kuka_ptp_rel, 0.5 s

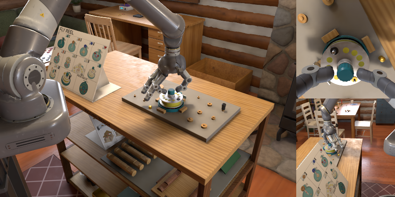R joints -45 44 -40 101 21 57 162, 598 145 89, 0 1 -100, -99 17 0, 37, tips 0 -32 158, 30 112 166, 0 29 161, -30 113 166. Torso joints 812. Base. Camera 159 -704 629, 31 80 -51, 93 -38 -2

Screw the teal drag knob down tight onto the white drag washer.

PTP_REL {A1 3.72, A2 -1.47, A3 5.30, A4 -0.17, A5 -4.07, A6 -2.14, A7 -16.43}
GRIP(38.7)
SET_index({index_x 0.0, index_y 6.3, index_z -4.7})
SET_ring({ring_x 0.0, ring_y 5.3, ring_z -4.3})
